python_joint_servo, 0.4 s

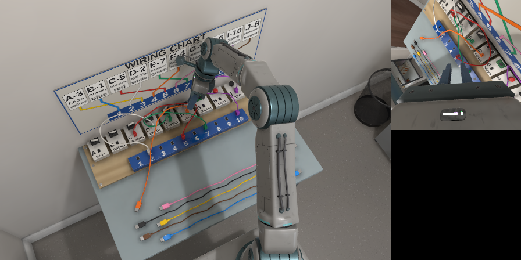R joints 25 51 20 77 9 68 -70, 630 -45 209, -14 43 -89, 80 -48 -36, 22. Torso joints 591. Base. Camera 41 237 1358, 39 -20 -90, -44 -90 1
arm.servo_j([0.439, 0.883, 0.352, 1.340, 0.152, 1.185, -1.223])
arm.gripper.move(0.022)
torso.move(0.591)
base.move(0.000, 0.000, 0.000)

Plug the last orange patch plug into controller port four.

arm.servo_j([0.229, 0.777, 0.256, 1.536, 0.224, 1.190, -0.687])
